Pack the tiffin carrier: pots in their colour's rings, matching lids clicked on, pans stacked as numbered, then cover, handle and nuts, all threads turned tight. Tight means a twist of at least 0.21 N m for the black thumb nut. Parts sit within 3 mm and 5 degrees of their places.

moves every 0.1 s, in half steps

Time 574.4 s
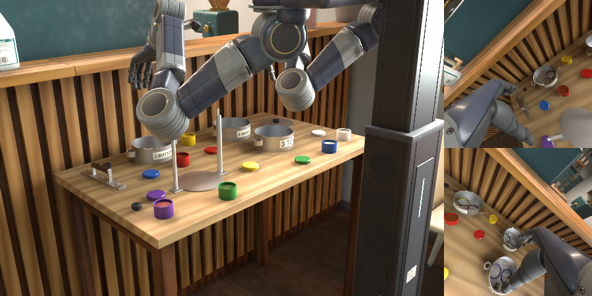C520 R530578634500600500433500574096t515488623i521606624m504606625r487607622l472604602e548573557 L451572569500600500567500426096t515512623i521394624m504394625r487393622l472396602e468569488

R504500498 L504498498
R504498500
R509496507503504501500
R516490517506508504500e505512513 L503498501
R526484526509514507500e510520524
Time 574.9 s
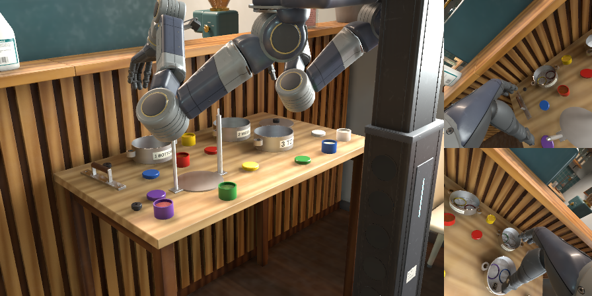C520 R531577636499600502435498576096t515488623i521606624m504606625r487607622l472604602e549574558 L451572569501600500567499426096t515512623i521394624m504394625r487393622l472396602e468569488

R534478536513520510500e513526531
R540468540516522513500e518532538
R540460540519522516500e524534544
R535450538521520520500e526534548
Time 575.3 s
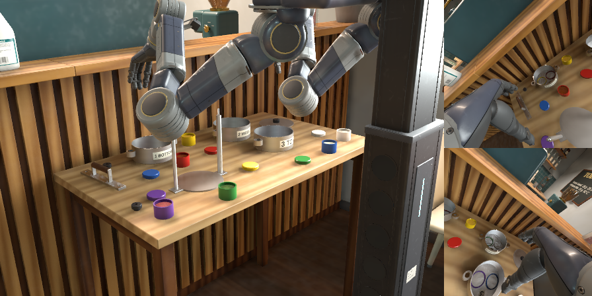C520 R537571644492599513447485583096t515488623i521606624m504606625r487607622l472604602e553581566 L451572569501600500567499426096t515512623i521394624m504394625r487393622l472396602e467569488

R524442533522516521500e526530552
R508438525521510524500e522522554
R489434515517504526500e518516555
R474430506515496526500e515508559
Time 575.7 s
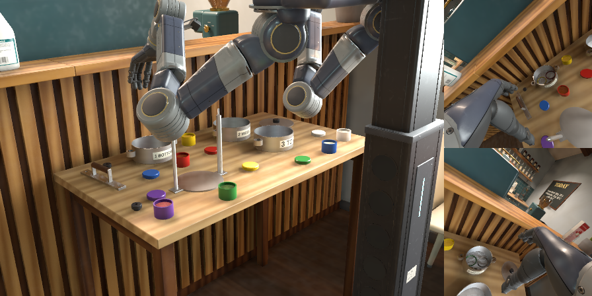C520 R540558651478593529460464584096t515488623i521606624m504606625r487607622l472604602e557586578 L452572569501600500567500426096t515512623i521394624m504394625r487393622l472396602e467569488

R467428498514490524500e513502559
R462430492513486521500e514498561
R458434487511484517500e517496564
R458444481510482513500e523494566
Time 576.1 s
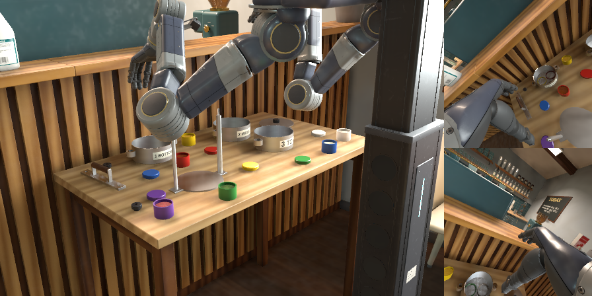C520 R531542650461585536461449577096t515488623i521606624m504606625r487607622l472604602e560585592 L451572569501600500567499426096t515512623i521394624m504394625r487393622l472396602e468569488

R460456475508480510500e528494569
R463468472506480504500e532494569
R466482470504482498500e536490567
R468498470500484496500e543490563
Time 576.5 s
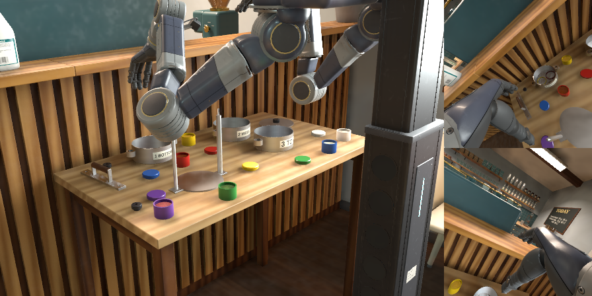C520 R521533645452581534453443568096t515488623i521606624m504606625r487607622l472604602e567583607 L452572569501600500567499426096t515512623i521394624m504394625r487393622l472396602e468569488

R475514471498484490500e548490560
R481530475495486487500e551490557
R487544479491488484500e553490552
R495554483490492480500e556488546
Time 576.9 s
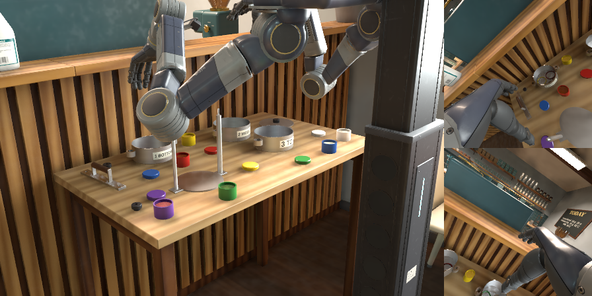C520 R515538639456586527441450563096t515488623i521606624m504606625r487607622l472604602e578581620 L452572569501600500567499426096t515512623i521394624m504394625r487393622l472396602e467569488

R505562485488496477500e556486542
R513568488486498476500e556486538
R519570492486500476500e556488531
R524570495484502476500e552488526
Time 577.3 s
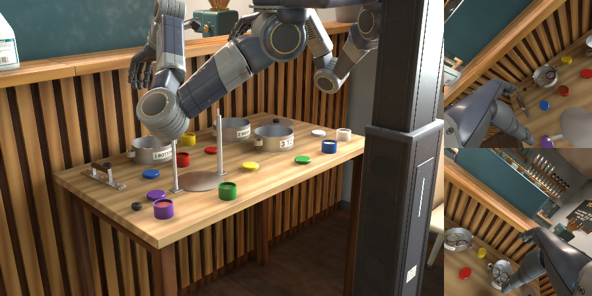C520 R517553636471594518432467566096t515488623i521606624m504606625r487607622l472604602e590578628 L452572569501600500567499426096t515512623i521394624m504394625r487393622l472396602e468569488

R527568498485504478500e548488522
R530562499485504478500e544490519
R532556498487506479500e538490515
R530548499489506483500e534490510
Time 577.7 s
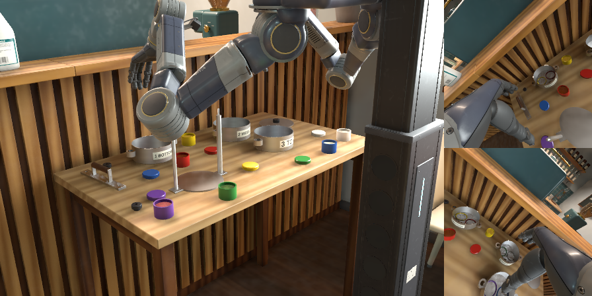C520 R524570635491599506431489571096t515488623i521606624m504606625r487607622l472604602e600576632 L452572569501600500567499426096t515512623i521394624m504394625r487393622l472396602e467569488

R527540498490506487500e529492508
R523530497491504489500e522494506
R516522498494504491500e515496505
R510512498e510498503
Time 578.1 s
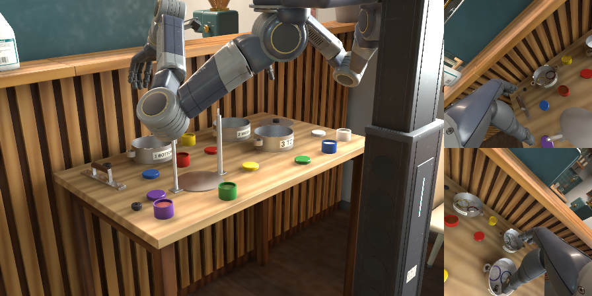C520 R529577634499600500433500574096t515488623i521606624m504606625r487607622l472604602e606574634 L452572569501600500567499426096t515512623i521394624m504394625r487393622l472396602e468569488

R506504498499500498500
R502498499
hold
hold
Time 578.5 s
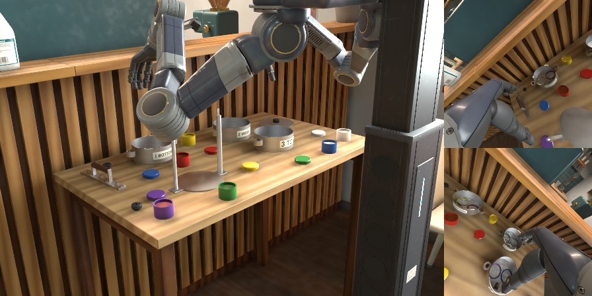C520 R529578634500600500433501574096t515488623i521606624m504606625r487607622l472604602e606574634 L452572569501600500567499426096t515512623i521394624m504394625r487393622l472396602e467569488

hold
hold
R504498498
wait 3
Re512480513
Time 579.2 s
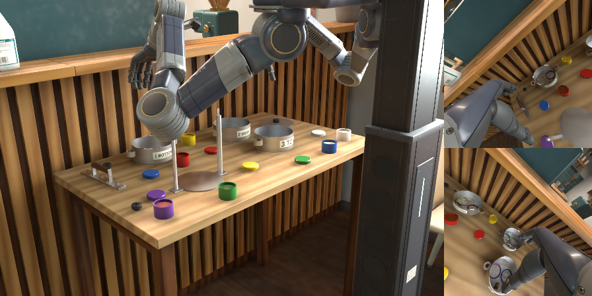C520 R530578634500600500433500574096t515488623i521606624m504606625r487607622l472604602e606574634 L452572569501600500567499426096t515512623i521394624m504394625r487393622l472396602e467569488

R501498497e525456529
Re530442535
Re529438534
Re527434530
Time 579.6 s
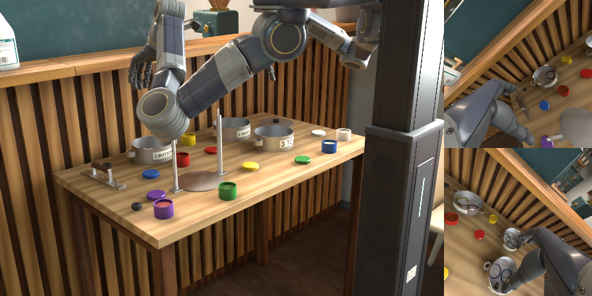C520 R530578634501600500433500574096t515488623i521606624m504606625r487607622l472604602e612563641 L452572569501600500567499426096t515512623i521394624m504394625r487393622l472396602e467569488

Re526430526
Re524428523
R504500498e519448514
Re509476505
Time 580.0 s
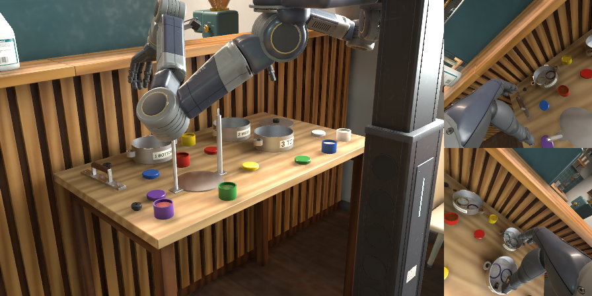C520 R530578634501600500433501574096t515488623i521606624m504606625r487607622l472604602e617548645 L452572569501600500567499426096t515512623i521394624m504394625r487393622l472396602e467569488

R502498499
hold
hold
R517500506500502500500
R539502512500504500500
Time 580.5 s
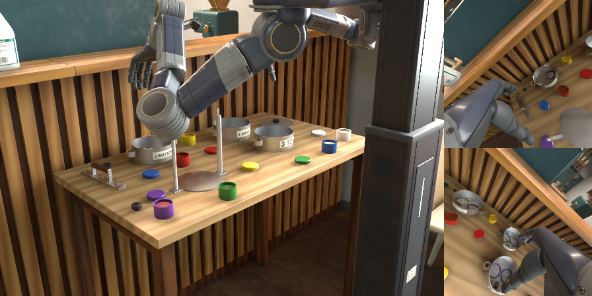C520 R531578635501600500433501574096t515488623i521606624m504606625r487607622l472604602e618548645 L452572569501600500567499426096t515512623i521394624m504394625r487393622l472396602e468569488

R571504525500506500500
R595504537500508500500e605516466
R610506542501508502500e621514447
R612508543500508500500e624518432
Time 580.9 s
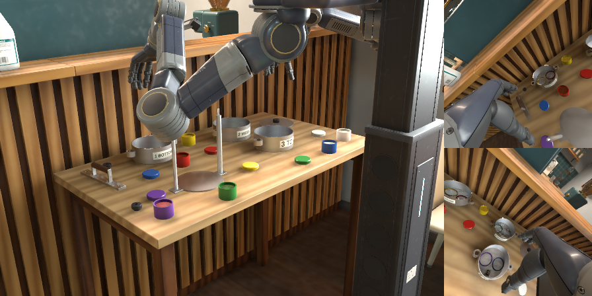C520 R546579641500600500437500578096t515488623i521606624m504606625r487607622l472604602e640552637 L452572569501600500567499426096t515512623i521394624m504394625r487393622l472396602e467569488

R612506543500510500500e608522420
R612506543500510500500e601518409
R612506543500510500500
R612508543500510500500
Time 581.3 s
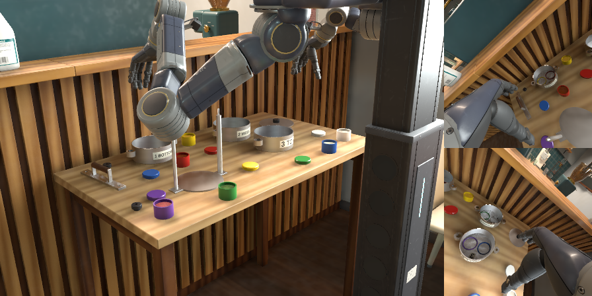C520 R574581652500600500443500582096t515488623i521606624m504606625r487607622l472604602e663556618 L452572569501600500567499426096t515512623i521394624m504394625r487393622l472396602e467569488

R611506544500510500500
R603506540499510498500e540506423
R577504529501508497500e526498448
R548502517502504499500
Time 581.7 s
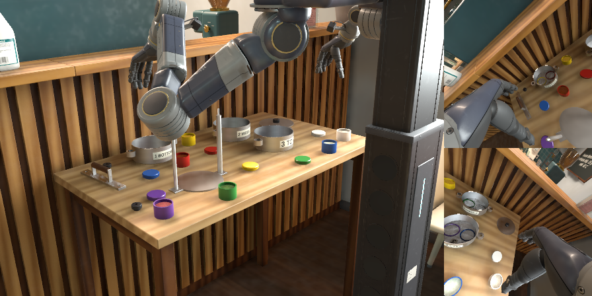C520 R595582661500600500449500586096t515488623i521606624m504606625r487607622l472604602e672558600 L452571569500600500567500426096t515512623i521394624m504394625r487393622l472396602e468569488

R525502507
hold
hold
hold
hold
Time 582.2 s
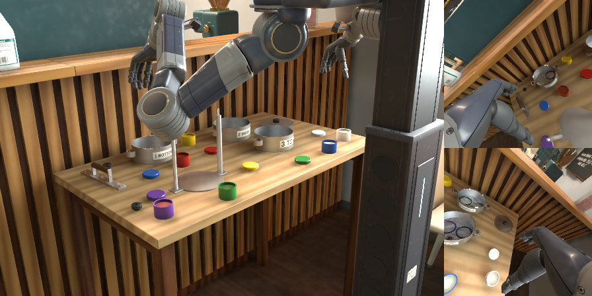C520 R598583662500600500449500586096t515488623i521606624m504606625r487607622l472604602e673559598 L452572569501600500567499426096t515512623i521394624m504394625r487393622l472396602e467569488

hold
R498498496 L501500497
hold
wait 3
Ri501500500r500492501l500499501
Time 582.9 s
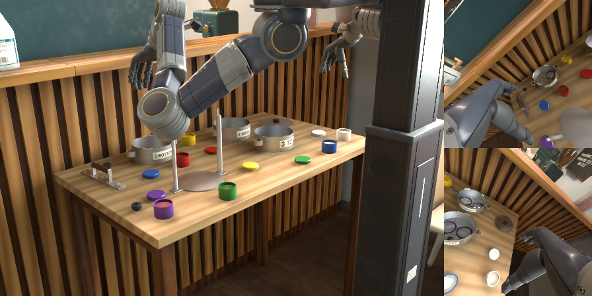C520 R598582662500600500449500586096t515488623i521606624m504606625r487607622l472604602e673559598 L452572569500600500567499426096t515512623i521394624m504394625r487393622l472396602e468569488

Ri502500500m501500500r500462496l502480507
Ri502500500m502500500r502437471l505448498
Rm502500500r502447450l507438471
Rr502475452l505460452
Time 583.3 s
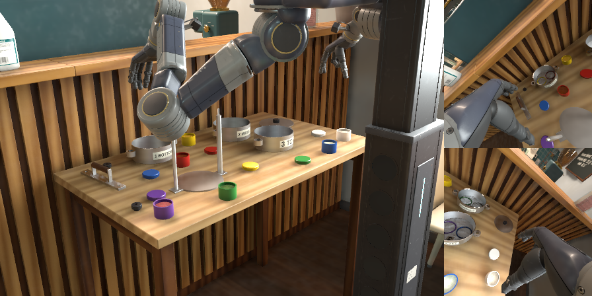C520 R598582662500600500449500586096t515488623i523606624m506606625r489541583l478542588e673559598 L452572569501600500567499426096t515512623i521394624m504394625r487393622l472396602e468569488

Rl502487464
Rl500500483
hold
R504504498500496500500t500508501i500489501m500492500r501500498l501501497e488526498
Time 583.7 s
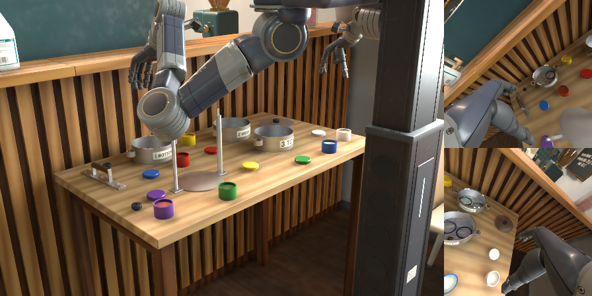C520 R598583662500600500449500586096t515488623i523605624m506606625r490540567l478538561e673559598 L452572569501600500567499426096t515512623i521394624m504394625r487393622l472396602e468569488

R506516498500486500500t500512501i500485501m500488500e470564491
R512532497500470500500t500512501i501487500m500488500r500500499e448598478
R516548498500456500500t500511500i501496500m500488500e432608471
R520558496500446500500t500506500i500496500m500495500e435586473
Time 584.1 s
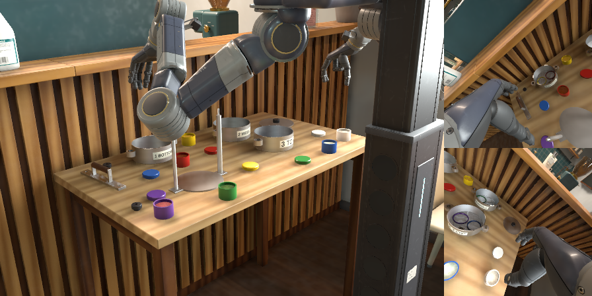C520 R600589662499600500433500574075t515502624i524590625m506592625r490540566l479539560e663578594 L452572569500600500567499426096t515512623i521394624m504394625r487393622l472396602e468569488

R522560495502442499500t500505500m500495500e451556481
R523560497502442499500t500507500i500494500r500500499l500500499e458540493
R521560498502444499500t500501500i500499500r501500500e455536505
R521560498500444500500r500500501e458526515
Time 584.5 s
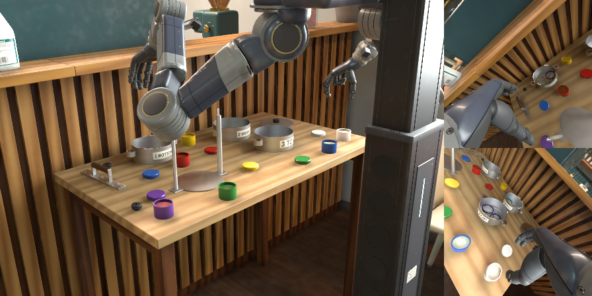C520 R605603662499600500408499539063t515508624i524586625m506587625r490540566l479539559e652589591 L452572569500600500567500426096t515512623i521394624m504394625r487393622l472396602e468569488

R521562498499442498500r500500501e480508519
R521560498502442499500i500501500e500492522
R523558497502444499500e510484524
R518550497502452499500
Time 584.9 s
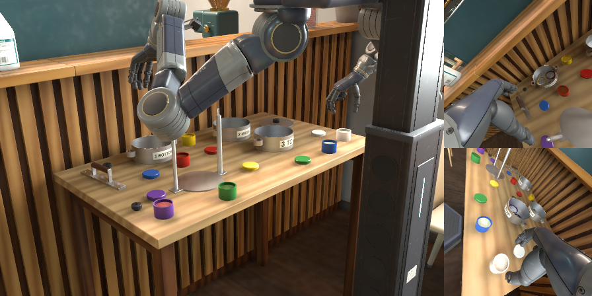C520 R609617661500600500400499497066t515506624i524587625m506587625r490540566l479539559e650588595 L452572569501600500567499426096t515512623i521394624m504394625r487393622l472396602e468569488

R514536497502464499500
R508522499500478500500
R504508498
hold
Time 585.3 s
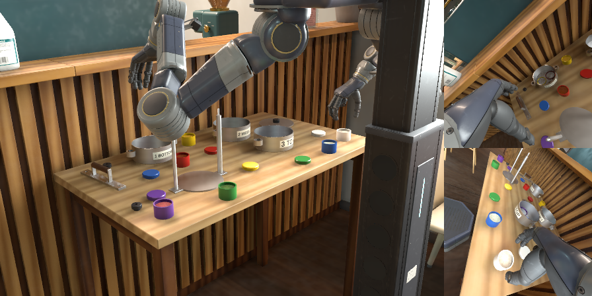C520 R611622661499600500402499478066t515506624i524587625m506587625r490540566l479539559e651587599 L452572569501600500567499426096t515512623i521394624m504394625r487393622l472396602e468569488

hold
R499518498502500499500
R497538499
R497554497
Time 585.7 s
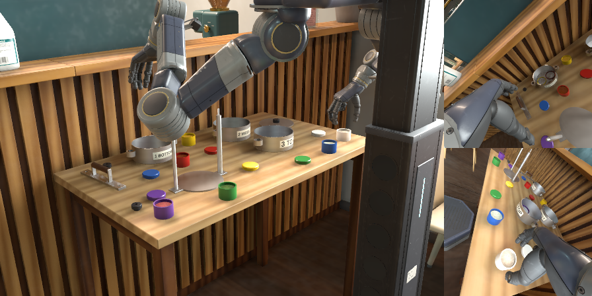C520 R611628661500600500402500478066t515506624i524587625m506587625r490540566l479539559e650588598 L452572569501600500567499426096t515512623i521394624m504394625r487393622l472396602e468569488

R497560499
R499550498
R501530497
R501514497502500499500
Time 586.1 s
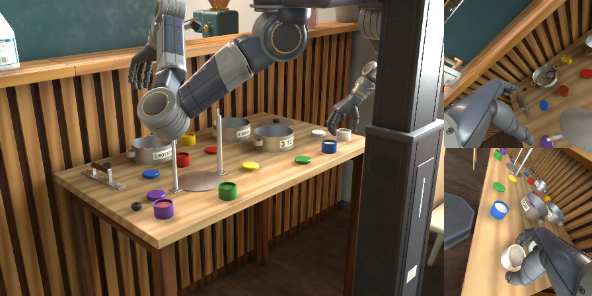C520 R611638661500600500402500478066t515506624i524587625m506587625r490540566l479539559e647590596 L452572569501600500567499426096t515512623i521394624m504394625r487393622l472396602e468569488

hold
hold
hold
Rt500509500i500492500m500492500
Rt500512500i500488500m500488500
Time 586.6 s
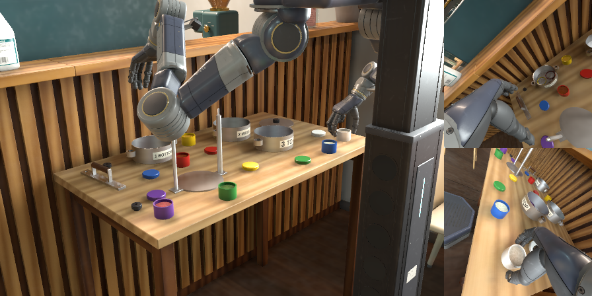C520 R611638661500600501402500478058t515511624i524583625m506583625r490540566l479539559e647590596 L452572569500600500567499426096t515512623i521394624m504394625r487393622l472396602e468569488

Rt500512500i500488500m500488500
Rt500502500i500499500m500499500r500500499
Rt500508499i500498500m500498499r500500498l500500499
Rt501515498i499495499m500495498r500500497l500500497
R500490500t501516497i499492499m500493498r500500497e508494503
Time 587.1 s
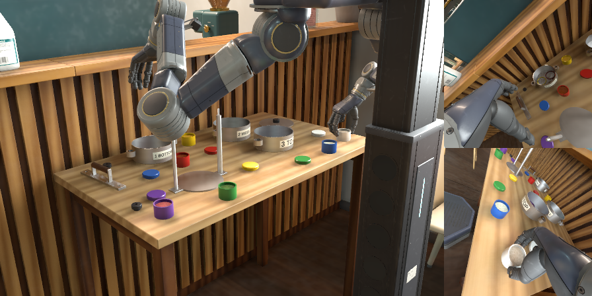C520 R610638661500600501402500478047t515517624i524578625m506578625r490540564l479539557e647590596 L452572569501600500567499426096t515512623i521394624m504394625r487393622l472396602e468569488

R499474498t501517497i499490498m500490498r500500497l501501497
R484462502500502500500t501517497i499490498r500500497
R454456510500506500500r500500497l501501498
R423460518500514500500r500500497l500500498
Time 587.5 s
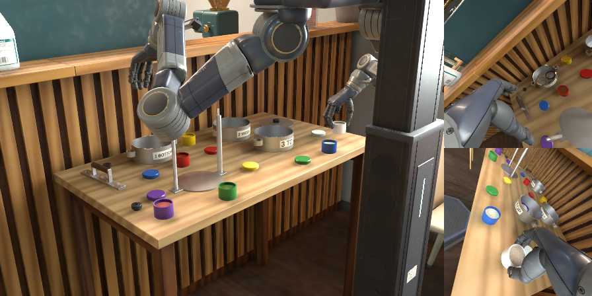C520 R604630663500600501402501482046t515517624i524577625m506577625r490540560l479540554e647589598 L452572569500600500567500426096t515512623i521394624m504394625r487393622l472396602e468569488

R401468523500522500500
R388474526500526500500i499491499r500501497l500500498e472502533
R386478527500526500500e470498538
R386480527503526501500e465496542
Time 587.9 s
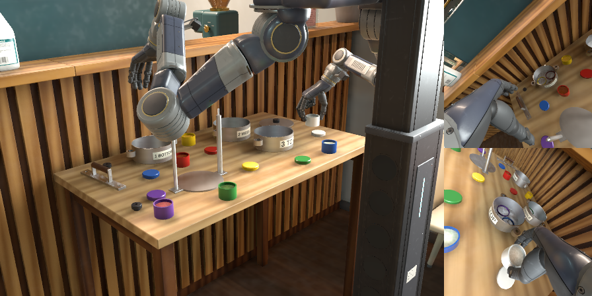C520 R579625669501600500400501500046t515517624i524577625m506577625r490541557l479540552e641589606 L452572569500600500567499426096t515512623i521394624m504394625r487393622l472396602e467569488

R387482529503526501500r499501499l500501499e461492546
R387480529503524501500e456488552
R385480530503524501500e451484555
R384482528501524502500r500501499e445478555
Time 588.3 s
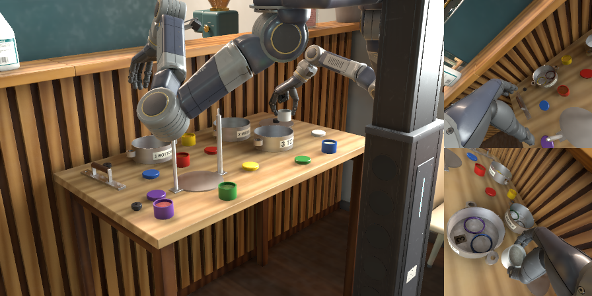C520 R557621675501600500401501517046t515517624i524577625m506577625r490541557l478541551e632587617 L452572569500600500567499426096t515512623i521394624m504394625r487393622l472396602e467569488

R387480529501524502500
R387480529503526501500
R385482530503526501500
R387488529503526501500
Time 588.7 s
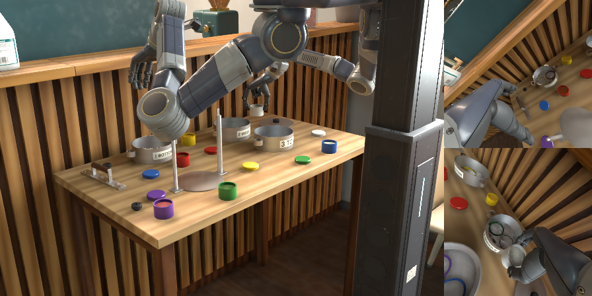C520 R528617682500600500407500537046t515517624i524577625m506577625r490542556l478541551e616580628 L452572569500600500567500426096t515512623i521394624m504394625r487393622l472396602e468569488

R391496529502526499500
R415506524502520499500
R450518514503510501500
R481520508
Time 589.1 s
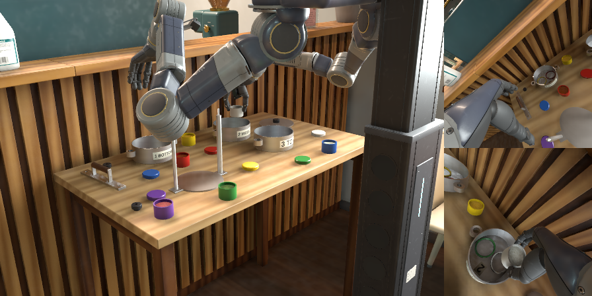C520 R511620686501600500412501548046t515517624i524577625m506577625r490542556l478541551e601575633 L451572569501600500567499426096t515512623i521394624m504394625r487393622l472396602e468569488

R497510503
hold
hold
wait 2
R504498498
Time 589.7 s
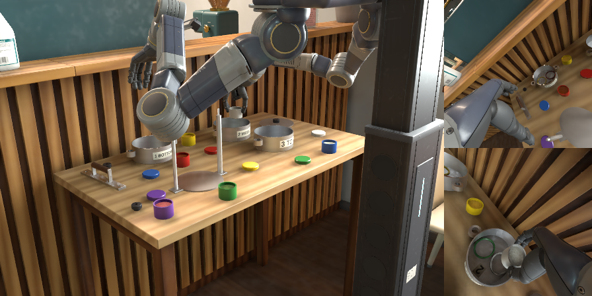C520 R511621686500600500412500548046t515517624i524577625m506577625r490542556l478541551e600575633 L452572569501600500567499426096t515512623i521394624m504394625r487393622l472396602e468569488

R504498500
hold
hold
hold
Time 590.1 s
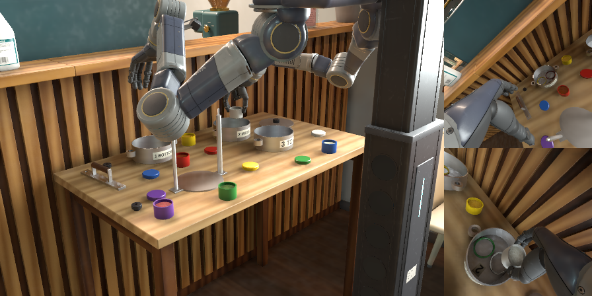C520 R511621686500600500412500548046t515517624i524577625m506577625r490542556l478541551e600575633 L452572569501600500567499426096t515512623i521394624m504394625r487393622l472396602e468569488

R505514496e503500501
R508532493500502500500
R508550493
R503558497
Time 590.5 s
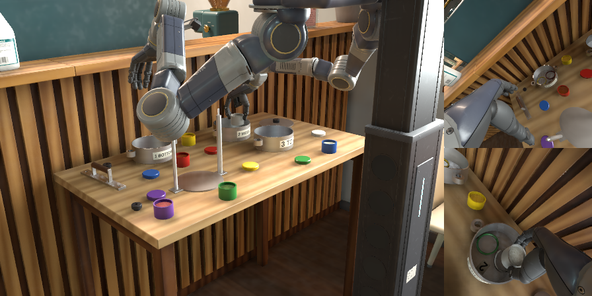C520 R512629685500600500412500548046t515517624i524577625m506577625r490542556l478541551e601577631 L452572569501600500567499426096t515512623i521394624m504394625r487393622l472396602e468569488

R501550497
R502532499
R502520499
R501514497
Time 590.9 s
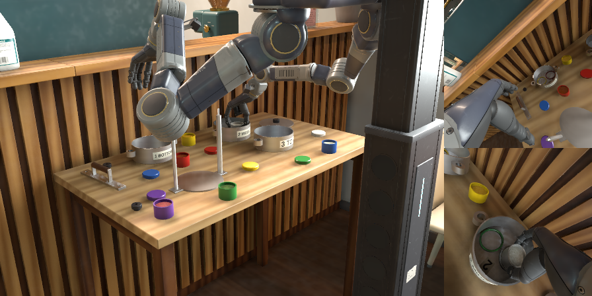C520 R512636686500600500413500548046t515517624i524577625m506577625r490542556l478541551e599579629 L452572569501600500567499426096t515512623i521394624m504394625r487393622l472396602e468569488

hold
R502500499
hold
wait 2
Li501500500r500508501l500501501
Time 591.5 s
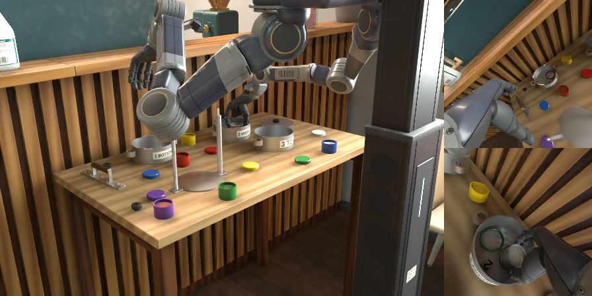C520 R512637686500600500412500548046t515517624i524577625m506577625r490542556l478541551e599579629 L452572569501600500567499426096t515512623i521394624m504394625r487393622l472396602e468569488

Li502500500m501500500r500538496l502520507
Li502500500m502500500r502563471l505552498
Lr502553450l507562471
Lr502526452l505540452
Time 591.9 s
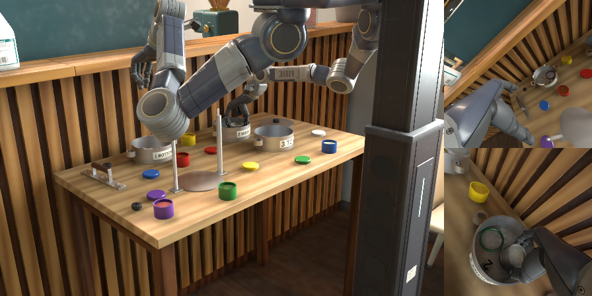C520 R512637686500600500412500548046t515517624i524577625m506577625r490542556l478541551e599579629 L452572569501600500567499426096t515512623i523394624m506394625r489459583l478458588e468569488

Lr501504474l502513464
Ll500500483
Lr500499497
R504502498t500509499i500495500m500496499 Lt500492501i501511501m500508500r500500498l500499497
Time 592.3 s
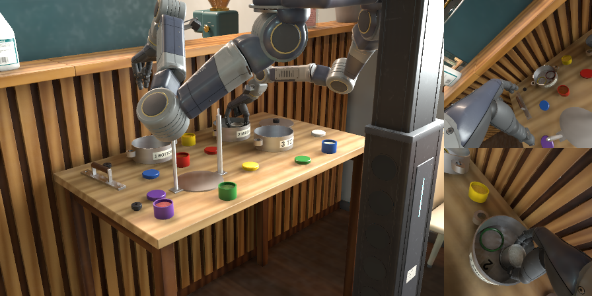C520 R512637686500600500412500548046t515517624i524577625m506577625r490542556l478541551e599579629 L452572569501600500567499426096t515512623i523395624m506394625r490460567l478462561e468569488

Rt501500500i500499500m500499500 Lt500488501i501515501m500512500
Rt500498500i500501500m500501500 Lt500488501i500513500m500512500
Rt500497500i500503500m500503500 Lt500489500i500504500m500512500
Rm500503500 Lt500494500i500504500m500505500l501500500
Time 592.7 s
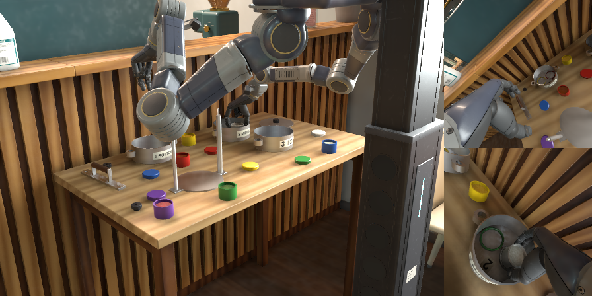C520 R512637686501600500413500548051t515514624i524580625m506579625r490542556l478541551e599579629 L452572569501600500567499426072t515497624i524410625m506410625r490460566l478461560e468569488

Lt500495500m500505500
Lt500493500i500506500r500500499l501500499
Rt500499500m500501500 Lt500499500i500501500r500499500
R499488498 L511504500500498500500r500500501
